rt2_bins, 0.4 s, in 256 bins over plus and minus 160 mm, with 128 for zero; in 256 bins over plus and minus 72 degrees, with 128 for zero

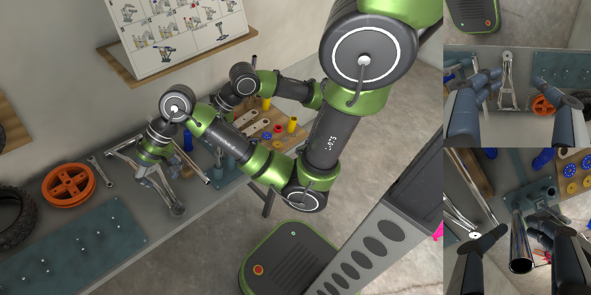R 400 182 203, 0 -5 -100, -39 -92 5, 30, tips 0 -24 145, 12 23 146, -12 23 146. L 371 424 265, 0 0 -100, 14 99 0, 48, tips 0 33 145, 12 -32 146, -12 -32 146. Base. Camera -62 656 960, 44 -46 -77, -69 -72 4

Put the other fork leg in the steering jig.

0 128 128 154 128 128 128 194 128 128 128 128 128 128 128 128 128 128 128 128 128 128 128 156 128 128 128 128 128 128 128 128 128 128 128 128
